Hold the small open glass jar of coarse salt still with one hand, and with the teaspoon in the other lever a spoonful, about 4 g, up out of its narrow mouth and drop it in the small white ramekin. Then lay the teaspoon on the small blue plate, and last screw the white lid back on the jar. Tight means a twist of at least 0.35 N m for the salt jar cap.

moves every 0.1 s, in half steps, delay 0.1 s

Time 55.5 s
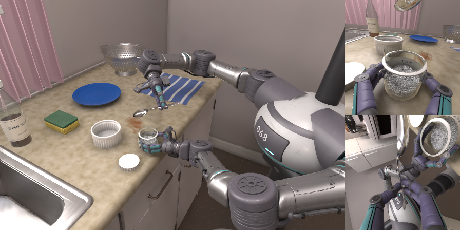C535 R497589392532543416511587549000t500494595i508502595m492504595e530579456 L486614386413514547548500588051t500532595i508470596m492470596e541591316

R506492493503518451500
R505492491503516451500
R505494491501514456500
R506496493501512462500
R503496497501506478500
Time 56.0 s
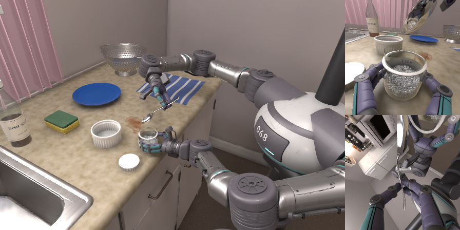C535 R498586390535529411558569544000t500494595i508502595m492504595e531580457 L486614386413514547548500588051t500532595i508470596m492470596e541591316

R502498499
Rt500510495i500492496m500493497
hold
R500500500500500500500
R495502498501500491500
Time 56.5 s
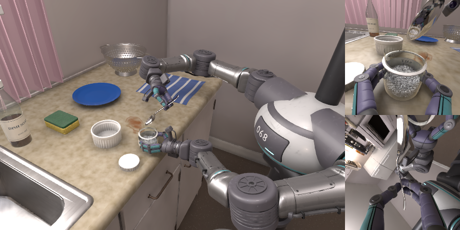C535 R499586389535527410563565544000t500494595i508503596m492504595e531580457 L486614386413514547548500588051t500532595i508470596m492470596e541591316

R488504497499500478500
R485504496499498472500
R483506496499498468500e479512476
R482510495500498465500e482516477
R485512496501498467500
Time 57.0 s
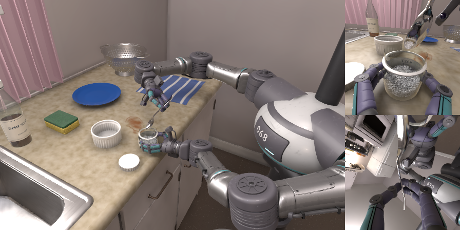C535 R495588389541518411576548544000t500494595i508503596m492504595e526582452 L486614386413514547548500588051t500533595i508470596m492470596e541591316

R488520497501500467500
R488526498504500468500
R491530499504500474500
R496532500502500484500
R502528499500500500500
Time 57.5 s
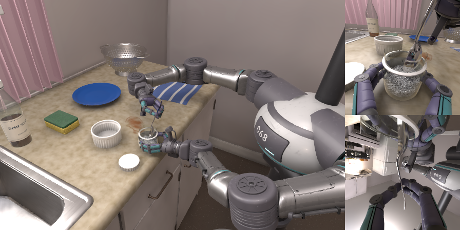C535 R492594388545507411586525545000t500494595i508503596m492504595e523585448 L486614386413514547548500588051t500532595i508470596m492470596e541591316

R504522500498500512500
R507516501497500523500
R509510501496500532500
R509508501497500534500
R509508501497500534500
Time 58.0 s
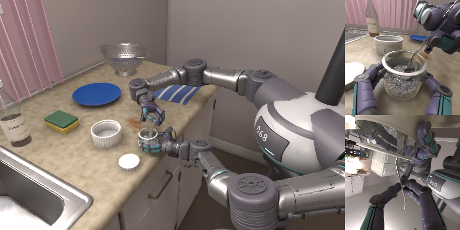C535 R493599388543513411580541545000t500494595i508503596m492504595e525586450 L486614386413514547548500588051t500532595i508470596m492470596e541591316

R505510502495500535500
R503512501495500533500
R502514499496500532500
R502512499497500534500e508510508
R507506501495500535500e515506515
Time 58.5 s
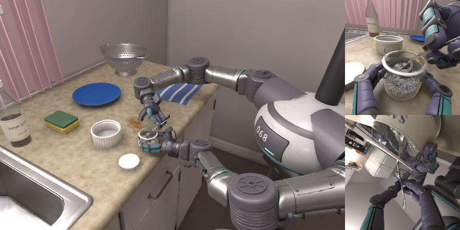C535 R494602388537523410562565543000t500494595i508502595m492504595e527586453 L486614386413514547548500588051t500532595i508470596m492470596e541591316

R512500503495500533500t500509495i500494497
R519496503496500532500
R520494502496500532500
R520492502495500528500
R520492502496500526500
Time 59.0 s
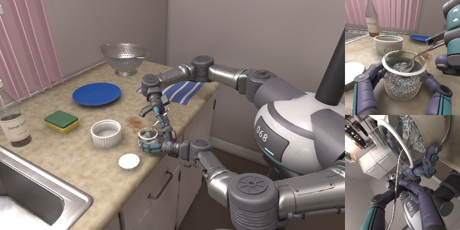C535 R498603389530529409541582540000t500499593i508500594m492501594e532585457 L486614386413514548548500588051t500532595i508470596m492470596e541591316

R519494503497500528500
R516496502496500532500t500504498i500496499m500498500
R512502502497500534500t500498501i500501501m500502501
R509506501496500532500t500499501m500502501
R507508501495500533500
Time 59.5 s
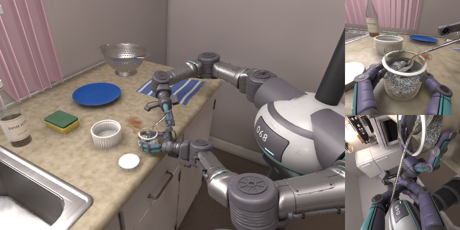C535 R502602389520534408513592537000t500497594i508501595m492502595e538583462 L486614386413514547548500588051t500532595i508470596m492470596e541591316

R505508502495500533500i500499500
R504508500496500530500
R502508499498500525500
R502506499500500515500
R500502500500500504500
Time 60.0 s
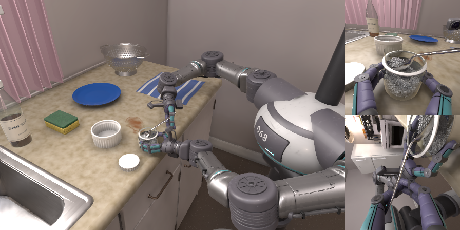C535 R503604389511534407489594533000t500497595i508501596m492503595e541583464 L486614386413514547548500588051t500532595i508470596m492470596e541591316

R500500500
hold
hold
hold
hold
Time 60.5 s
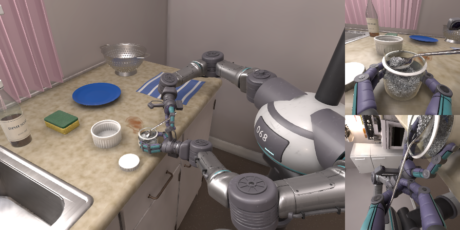C535 R503604389510534407487593533000t500497595i508501596m492503595e541583464 L486614386413514547548500588051t500532595i508470596m492470596e541591316

hold
hold
hold
hold
hold
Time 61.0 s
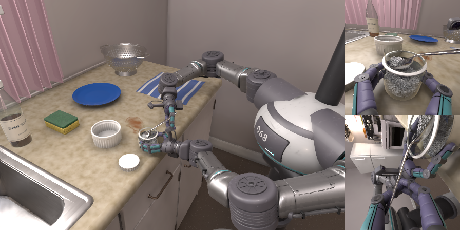C535 R503604389510534407487594533000t500497595i508501596m492503595e541583464 L486614386413514547548500588051t500532595i508470596m492470596e541591316

hold
Ri500500499
Rt500495501i500506501m500505501
Rt500488501i500513501m500512501
Rt500485501i500516501m500514501
Rm500511501
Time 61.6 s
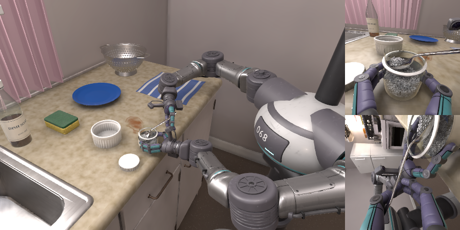C535 R503604389510534407487594533008t500490596i508509597m492510596e541583464 L486614386413514547548500588051t500532595i508470596m492470596e541591316

hold
hold
hold
R500498500498498496500t500497500i500503500m500503500
R497496503498496486500i500503500m500503500
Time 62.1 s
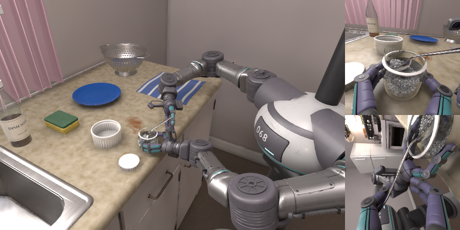C535 R503604389511534407488594533026t500481596i508518597m492518597e541583464 L486614386413514547548500588051t500532595i508470596m492470596e541591316

R492496506499494477500m500503500
R489496505498492470500
R489494505497490467500
R490494507495490467500
R490494507495490467500
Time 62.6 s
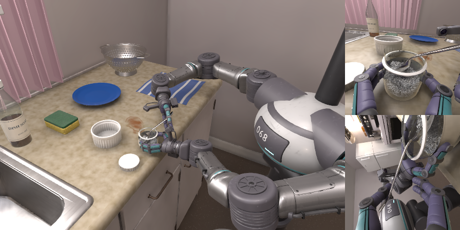C535 R501603391524528407507595531031t500478596i508521597m492521597e537584461 L486614386413514547548500588051t500532595i508470596m492470596e541591316

R490494507497490467500e479514481
R487494506497490467500
R487496506496490465500
R490496507497490467500
R492496506498490470500
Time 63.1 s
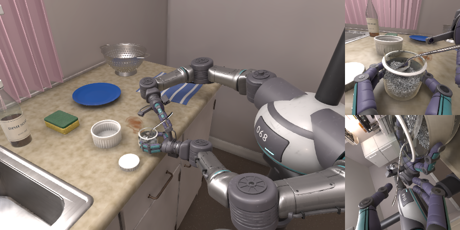C535 R498602393541513410537588529031t500478596i508521597m492521597e529588455 L486614386413514547548500588051t500532595i508470596m492470596e541591316

R494496502498492479500
R498498501498496490500
hold
R500500500
hold
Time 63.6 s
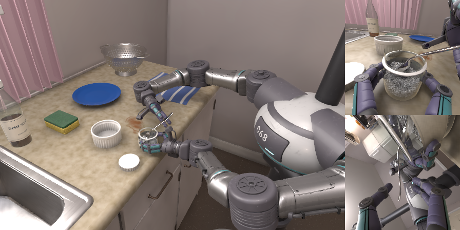C535 R497601393546506412546583530031t500478596i508521597m492521597e528589452 L486614386413514547548500588051t500532595i508470596m492470596e541591316

hold
hold
hold
hold
hold
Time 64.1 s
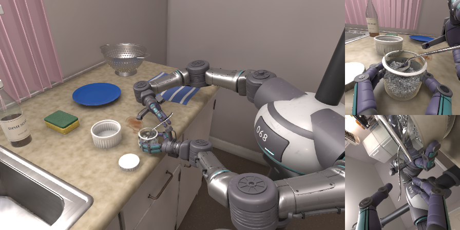C535 R497601393546506412546584530031t500478596i508521597m492521597e528589452 L486614386413514547548500588051t500532595i508470596m492470596e541591316

hold
hold
hold
hold
hold
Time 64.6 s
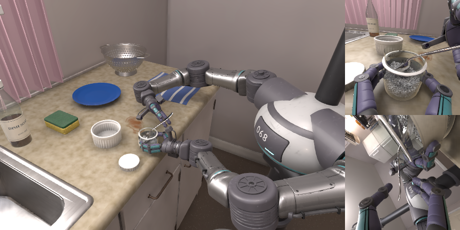C535 R497601393546506411546584530031t500478596i508521597m492521597e528589452 L486614386413514547548500588051t500532595i508470596m492470596e541591316

hold
hold
hold
hold
hold
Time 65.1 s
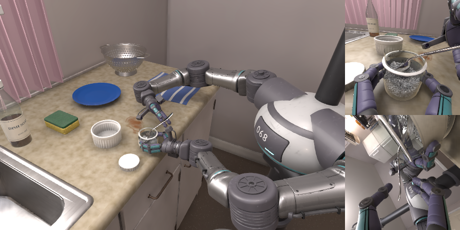C535 R497601393546506411546584530031t500478596i508521597m492521597e528589452 L486614386413514547548500588051t500532595i508470596m492470596e541591316

hold
hold
hold
hold
hold
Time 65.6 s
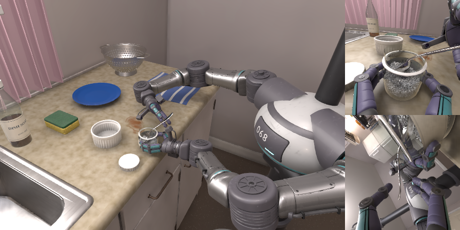C535 R497601393546506411546584530031t500478596i508521597m492521597e528589452 L486614386413514547548500588051t500533595i508470596m492470596e541591316

hold
hold
hold
hold
hold
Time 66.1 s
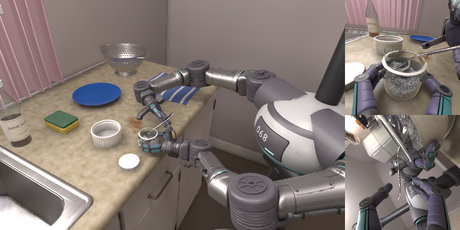C535 R497601393546506411546584530031t500478596i508521597m492521597e528589452 L486614386413514547548500588051t500533595i508470596m492470596e541591316

hold
hold
hold
hold
hold
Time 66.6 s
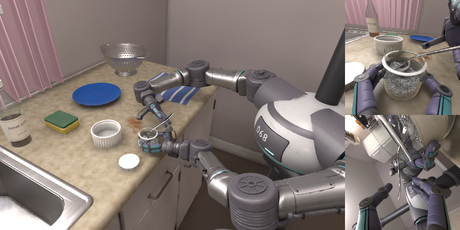C535 R497601393546506411546584530031t500478596i508521597m492521597e528589452 L486614386413514547548500588051t500533595i508470596m492470596e541591316

hold
hold
hold
hold
hold
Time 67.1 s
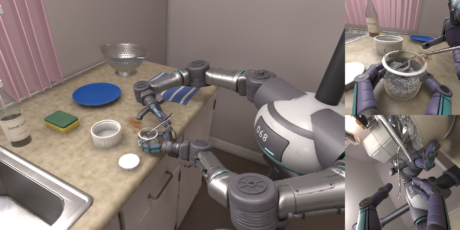C535 R497601393546506411546584530031t500478596i508521597m492521597e528589452 L486614386413514547548500588051t500533595i508470596m492470596e541591316

hold
hold
hold
hold
hold
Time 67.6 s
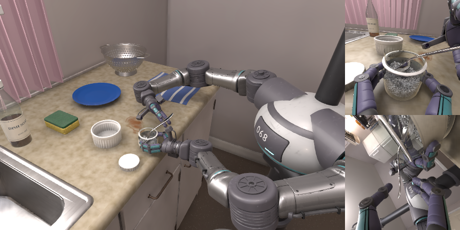C535 R497601393546506411546584530031t500478596i508521597m492521597e528589452 L486614386413514547548500588051t500533595i508470596m492470596e541591316

hold
hold
R500498500501506497500i500499500m500499500
R500498500500512496500t500504500i500496500m500496500
R502498499500514496500t500505500i500495500m500495500
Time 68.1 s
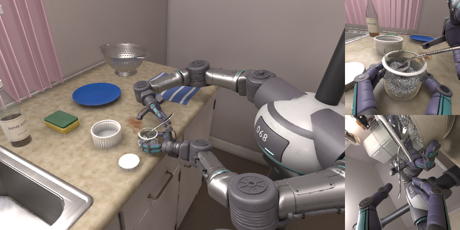C535 R497601393544506410548583528031t500478596i508521597m492521597e529588454 L486614386413514547548500588051t500533595i508470596m492470596e541591316

R501498497500516496500i500495500m500495500
R499498498498514496500t500505500i500495500m500495500
R500496500498512496500t500502500i500499500m500499500
Rt500505499i500496499m500496499
R502500499t500501500i500499500m500498500
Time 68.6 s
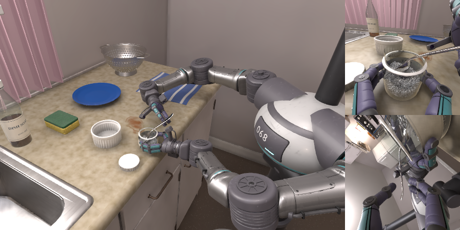C535 R497600393532503405554581521019t500485596i508515597m492515597e532588457 L486614386413514547548500588051t500532595i508470596m492470596e541591316

Rt500502500i500498500m500498500
Rt500506498i500495499m500495499
Rt500502500i500498500m500498500
Rt500503499i500497499m500497499
Rt500498502i500501501m500500501
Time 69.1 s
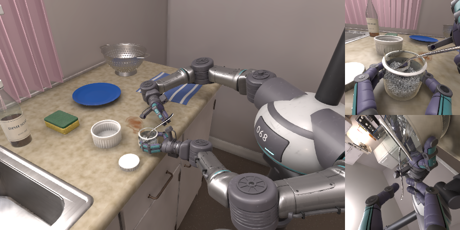C535 R497600393532503405554581521010t500489596i508511596m492510597e532588457 L486614386413514547548500588051t500533595i508470596m492470596e541591316

Rt500502501i500497501m500497501
Rt500503501i500497501m500496501
Rt500505500i500495500m500495500
Rt500505500i500494500m500494500
Rt500505500i500494500m500494500
Rt500503499i500498499m500498499
Rt500506497i500495497m500495497
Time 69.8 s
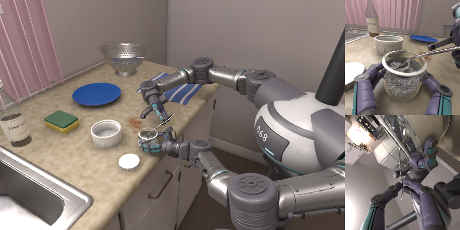C535 R497600393532503405554581521000t500496596i508504597m492504597e532588457 L486614386413514547548500588051t500533595i508470596m492470596e541591316

Rt500511495i500491496m500491496
Rt500513493i500489495m500489495
Ri500491496
hold
hold
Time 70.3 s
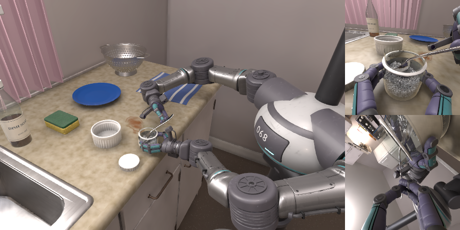C535 R497600393532503405554581521000t500500594i508500595m492500596e532588457 L486614386413514547548500588051t500533595i508470596m492470596e541591316

Ri500492496
hold
Rt500508496i500493497m500493497
Rt500505497i500496498m500496498
Rt500499499i500502499m500502499
Rt500490501i500509501m500509501
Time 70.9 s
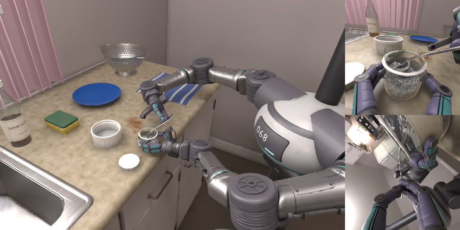C535 R497600393532503405554581521000t500500595i508501596m492500596e532588457 L486614386413514547548500588051t500533595i508470596m492470596e541591316

Rt500487502i500512501m500512501
Rt500489502m500511501
hold
hold
hold
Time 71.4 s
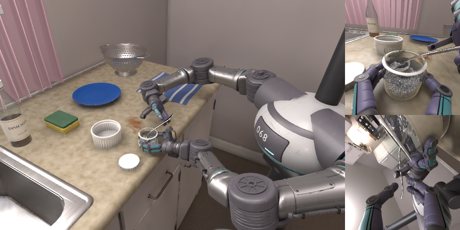C535 R497600393532503405554581521015t500487596i508513597m492513597e532588457 L486614386413514547548500588051t500533595i508470596m492470596e541591316

hold
hold
hold
hold
hold
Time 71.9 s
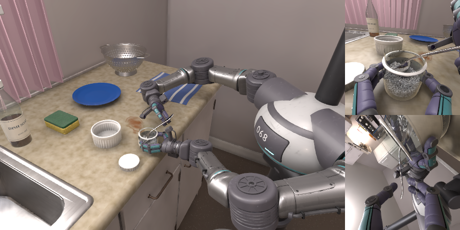C535 R497600393532503405554581521016t500486596i508513597m492514597e532588457 L486614386413514547548500588051t500533595i508470596m492470596e541591316

hold
R503500497502504499500
R503500492503506501500
R505500491503506503500
R505500491505506502500
hold
